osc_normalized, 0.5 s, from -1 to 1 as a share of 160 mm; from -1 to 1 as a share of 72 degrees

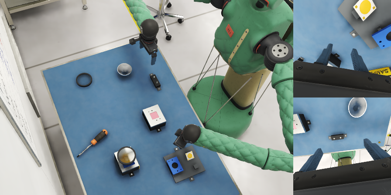R 630 -120 248, 0 0 -100, 0 -100 0, 110. L 681 315 83, 0 -32 -95, 88 44 -15, 51. Base. Camera 1253 829 1766, -28 -41 -87, -87 49 5

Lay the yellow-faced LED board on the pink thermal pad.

[-0.001, 0.002, 0.001, 0.000, 0.000, 0.000, -1.00, -0.113, 0.554, -0.130, -0.126, -0.122, -0.362, 0.08, 0.000, 0.000, 0.000]
